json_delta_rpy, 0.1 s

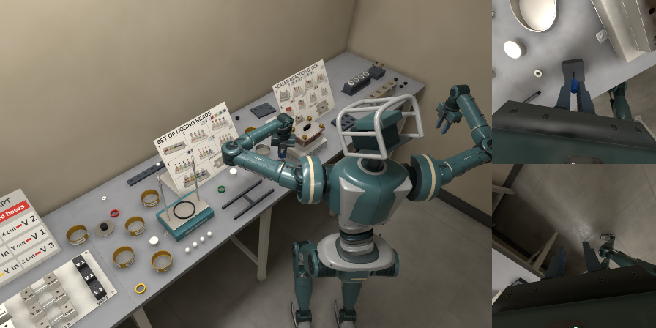R 455 -504 1022, 0 0 -100, -98 -20 0, 33. L 396 264 920, 1 -2 -100, -14 -99 1, 12. Base. Camera -837 471 2094, 71 -2 -71, -2 -100 0

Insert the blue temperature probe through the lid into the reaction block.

{"left": {"position": {"x": -0.1, "y": -0.1, "z": 8.0}, "grip": 0.07}}
